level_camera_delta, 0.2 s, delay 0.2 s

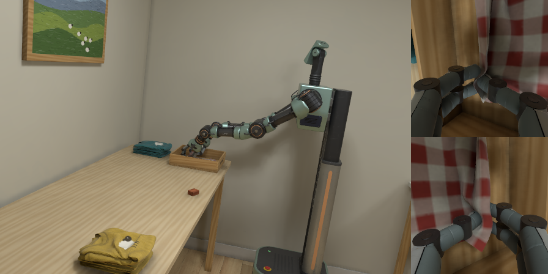R -11 608 2449, -57 81 -12, -82 -55 18, 0, tips 0 -5 142, 12 8 145, -12 9 146. L -53 605 2326, -47 81 34, 78 56 -28, 0, tips 0 6 142, 12 -7 145, -12 -7 144. Base. Camera 646, 2 19 98, 99 -12 0

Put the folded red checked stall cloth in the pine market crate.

R498497501t500499500i500499499m500498498 L498498501t500501500i500500499m500499500 B500500500
